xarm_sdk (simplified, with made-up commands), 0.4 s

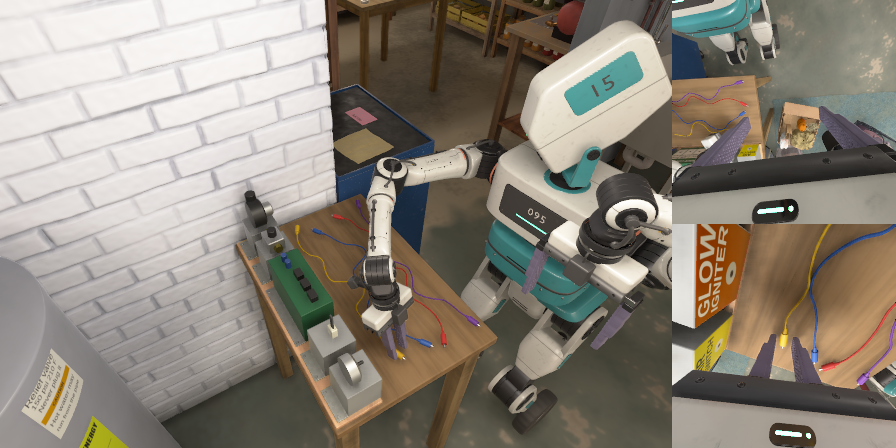R 543 -24 30, -5 25 -97, -98 -20 0, 29. L 390 215 344, 0 0 -100, 0 100 0, 128. Base. Camera 935 356 994, -38 -61 -70, -83 56 -5
right.set_servo_cartesian([543.1, -24.4, 29.9, 179.9, 14.9, -78.3])
right.set_gripper_position(192)
left.set_servo_cartesian([390.4, 214.7, 343.8, 180.0, 0.0, 180.0])
left.set_gripper_position(850)
base.move(0.0, 0.0, 0.0)

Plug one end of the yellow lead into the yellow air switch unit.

right.set_servo_cartesian([543.2, -25.0, 15.8, 179.9, 14.9, -78.3])
left.set_servo_cartesian([390.4, 214.7, 343.9, 180.0, 0.0, 180.0])
base.move(-0.2, 0.0, 0.0)
